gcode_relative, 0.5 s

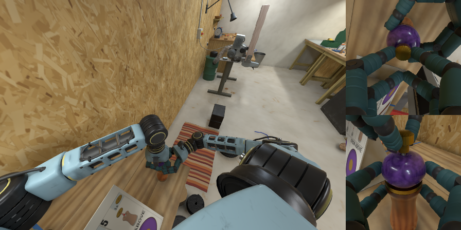R 337 -146 129, 7 99 -14, 100 -7 0, 49, tips 19 -32 131, 19 33 131, -19 30 131, -19 -30 131. L 322 -129 189, 0 0 -100, -58 -81 0, 15, tips 18 15 130, 19 -16 131, -19 -6 127, -19 6 127. Base. Camera 120 -51 663, 59 -43 -68, -59 -81 0

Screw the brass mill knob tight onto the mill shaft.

T1 G91 G1 X0.0 Y0.0 Z0.0 A0.0 B0.0 C0.0 S34.2
T2 G91 G1 X8.2 Y6.4 Z-0.6 A-0.1 B-0.4 C-30.6 S0.2
T2 M100 (thumb) -0.1 6.2 3.6
T2 M100 (index) 0.0 -9.9 6.1
T2 M100 (middle) 0.0 -9.6 6.4
T2 M100 (ring) 0.0 9.7 6.4
